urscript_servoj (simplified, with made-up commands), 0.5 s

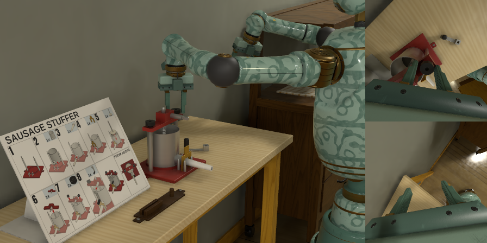R joints 93 16 -72 65 -142 104 42, 651 -94 208, 32 11 -94, -43 -87 -25, 71. L joints 109 74 -98 96 -124 113 -48, 456 456 179, 1 1 -100, -54 -84 -1, 40. Torso joints 333. Base. Camera -857 1685 727, 69 -66 -31, -69 -72 0
right: servoj([1.6291, 0.2861, -1.2586, 1.1365, -2.4814, 1.8147, 0.7313])
right: rq_move(90)
left: servoj([1.9028, 1.2911, -1.7166, 1.6732, -2.1677, 1.9770, -0.8368])
left: rq_move(163)
set_torso([0.333])
set_base([0.000, 0.000, 0.0000])

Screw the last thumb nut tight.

right: servoj([1.6323, 0.2870, -1.2587, 1.1397, -2.4812, 1.8178, 0.7320])
left: servoj([1.8816, 1.2979, -1.6834, 1.6838, -2.1760, 1.9873, 0.2398])
set_torso([0.332])
set_base([0.000, 0.000, -0.0001])
